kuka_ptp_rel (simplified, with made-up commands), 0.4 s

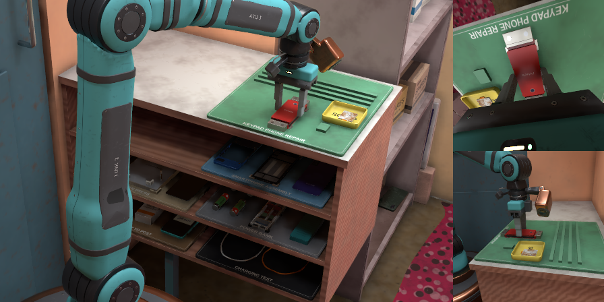R joints 18 0 111 0 69 -17, 609 -176 851, 0 0 -100, 1 100 0, 49. Camera -918 -761 1738, 76 37 -53, 46 -89 4

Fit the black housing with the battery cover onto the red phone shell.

PTP_REL {A1 0.05, A2 -0.25, A3 -0.17, A4 0.03, A5 0.34, A6 -0.06}
GRIP(39.3)
